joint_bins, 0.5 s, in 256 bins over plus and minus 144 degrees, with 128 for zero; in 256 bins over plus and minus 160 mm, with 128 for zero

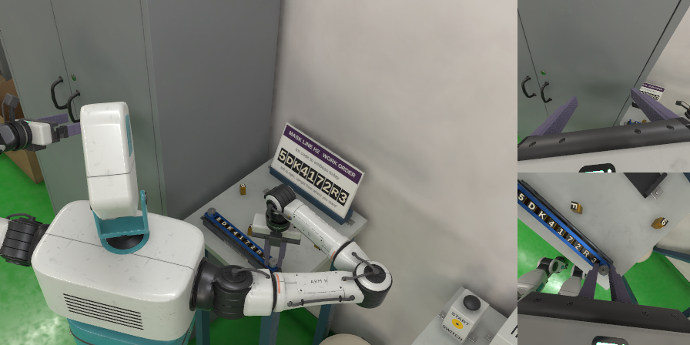R joints 74 70 -74 129 -94 94 54, 345 -283 65, 0 0 -100, 7 -100 0, 25. L joints 32 72 29 142 92 -82 -126, 392 257 404, 85 -38 -37, -26 -90 34, 128. Torso joints 360. Base. Camera -614 -406 1405, 68 13 -72, 24 -97 5

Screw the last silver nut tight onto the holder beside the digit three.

126 128 130 128 128 129 173 0 128 128 128 128 128 128 128 255 128 128 128 128
